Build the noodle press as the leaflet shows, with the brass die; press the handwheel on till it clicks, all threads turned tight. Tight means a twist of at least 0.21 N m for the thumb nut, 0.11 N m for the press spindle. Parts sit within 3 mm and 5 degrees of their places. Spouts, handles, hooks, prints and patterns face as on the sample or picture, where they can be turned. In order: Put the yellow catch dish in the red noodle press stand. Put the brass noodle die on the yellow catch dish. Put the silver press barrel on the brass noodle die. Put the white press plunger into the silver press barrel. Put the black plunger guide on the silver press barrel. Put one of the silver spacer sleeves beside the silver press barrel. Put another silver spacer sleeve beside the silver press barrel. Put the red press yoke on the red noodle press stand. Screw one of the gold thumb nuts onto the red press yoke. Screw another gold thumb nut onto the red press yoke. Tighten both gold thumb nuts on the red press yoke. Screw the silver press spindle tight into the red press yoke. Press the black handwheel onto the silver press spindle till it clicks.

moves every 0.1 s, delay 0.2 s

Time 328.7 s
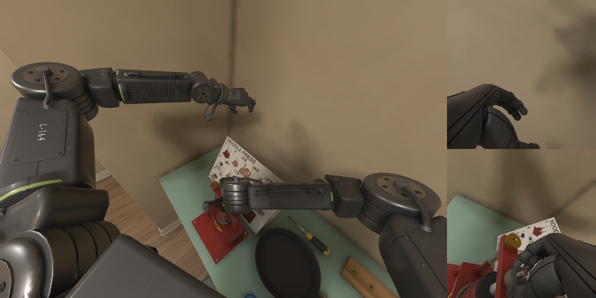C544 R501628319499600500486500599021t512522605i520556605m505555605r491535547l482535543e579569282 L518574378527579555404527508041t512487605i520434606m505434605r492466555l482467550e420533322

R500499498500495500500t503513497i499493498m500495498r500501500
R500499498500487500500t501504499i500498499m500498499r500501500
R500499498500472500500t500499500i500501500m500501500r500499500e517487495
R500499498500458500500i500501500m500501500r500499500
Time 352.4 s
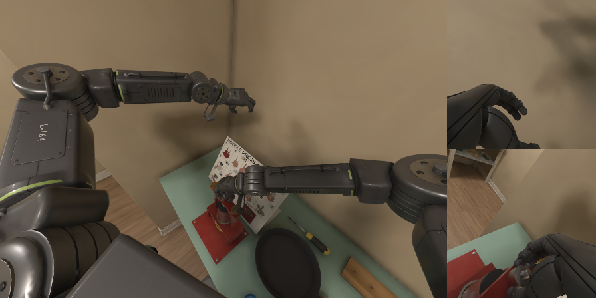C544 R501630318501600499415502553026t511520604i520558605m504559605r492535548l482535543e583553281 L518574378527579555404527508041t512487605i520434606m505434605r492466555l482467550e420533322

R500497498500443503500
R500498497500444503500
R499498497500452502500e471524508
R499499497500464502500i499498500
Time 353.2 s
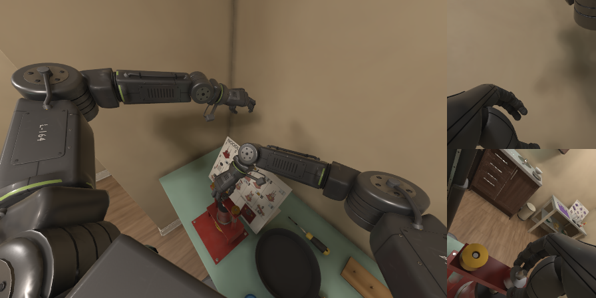C544 R501629319499600500410499457025t511520604i520557605m504558605r492535548l482535543e575569283 L518574378527579555404528508041t512487605i520434606m505434605r492466555l482467550e420533322

Ri501500500
Rt502502500i500501500m501499500r500499506l500498505
Rt502505500m501495500r500499508l500498507
hold
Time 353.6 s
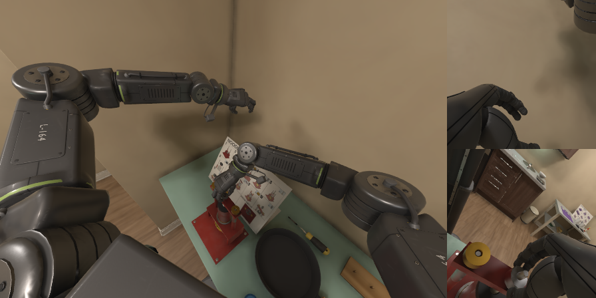C544 R501629319499600500411499455025t511520604i520558605m504558605r492535548l482534543e574570284 L518574378527579555404527508041t512487605i520434606m505434605r492466555l482467550e420533322

R500500498500502500500t501502500i500499500m500499500
R500500498500504500500t501507498i500496499m500498498r500500499
R501500498500512500500t502513496i499494498m500495497r500500497l501501498
R501499498500521500500t502516496i499494499m500494498e515493496
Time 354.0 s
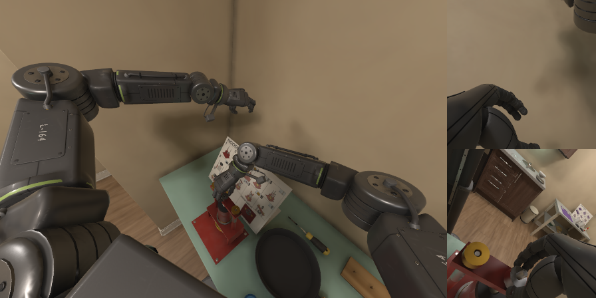C544 R501629319499600500410499456024t512521605i520558605m505556606r492534555l482533550e574569284 L518574378527579555404527508041t512487605i520434606m505434605r492466555l482467550e420533322

R501499498500533500500t502513496r500500498
R500499498500543500500t502510498i500496500m500496499r500500498l500500498
R500499498500549500500m500495498r500500498e519466496
R500499498500551501500t502512497i499494499r500500498l500500498
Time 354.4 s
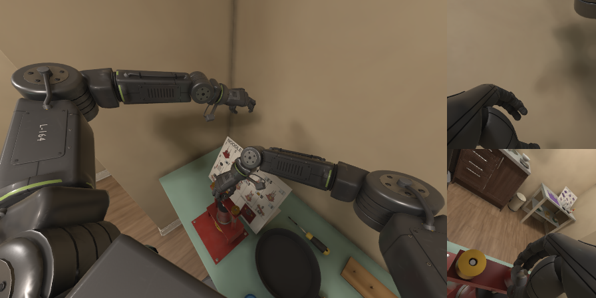C544 R501629320500600500402500480022t512522604i520557605m505556605r492534552l482534547e578567282 L518574378527579555404527508041t512487605i520434606m505434605r492466555l482467550e420533322

R500499497500550501500t502514496i499493498m499494498r500500498l500501498e503459501
R500499496499548502500r500500498e507488497 Le502499501
R500499497499548502500r500500498l500501498e511516494
R500499498500551502500r499501498
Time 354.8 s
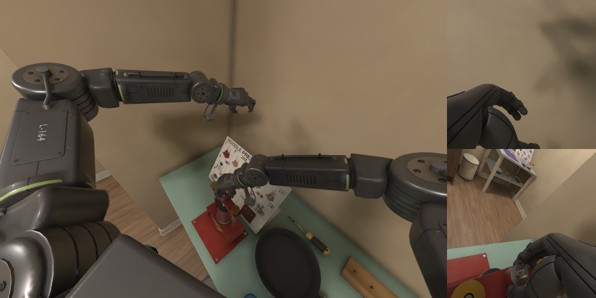C544 R502629320502600500406502535021t512522604i520557605m505556605r492534550l482534545e583555282 L518574378527579555404528508041t512487605i520434606m505434605r492466555l482467550e420534322

R500498499501554502500t504514497
R500498499502556501500
R499498499502552501500e481526505
R499498499502544501500e479515507
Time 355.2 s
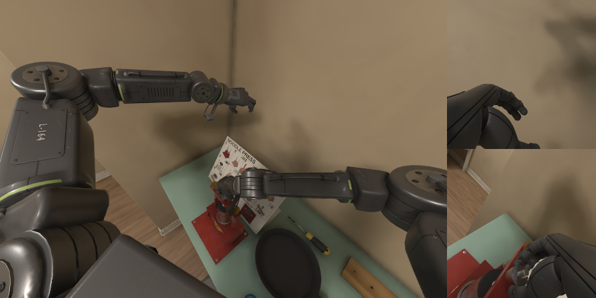C544 R501629319500600499439501579021t511523604i520557605m504556605r491535548l482535543e585561280 L518574378527579555404527508041t512487605i520434606m505434605r492466555l482467550e419533321

R499498500501533501500t504513496m501493497r500501499
hold
R500499499500510500500
hold
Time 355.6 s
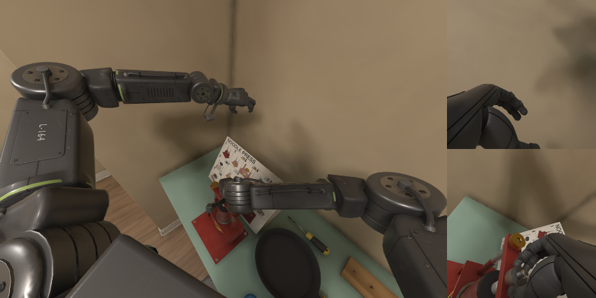C544 R501629319499600500480499598021t510522604i520556605m505556605r491535547l482535543e580568282 L518574378527579555404527508041t512487605i520434606m505434605r492466555l482467550e419533322

hold
hold
R500498499500495499500t504512497i499495498m500495498
R500498499500487499500t501504499i500498499m500498499
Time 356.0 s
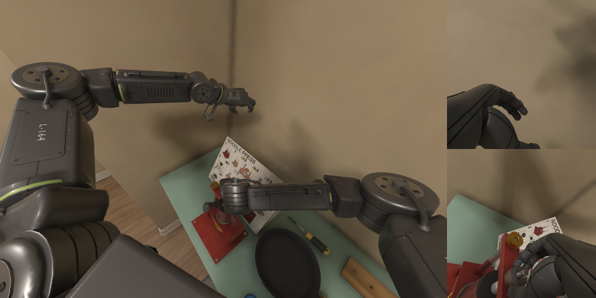C544 R501629319499600501485499599021t511522604i520556605m505556605r491536547l482535543e578569282 L518574378527579555404527508041t512487605i520434606m505434605r492466555l482467550e419533322

R500499499500472499500t500499500i500501500m500501500e514488496
R500499499500458500500
R501499498500449500500t500499500i500502500m500501500
R501499498500445500500m500501500e510461499
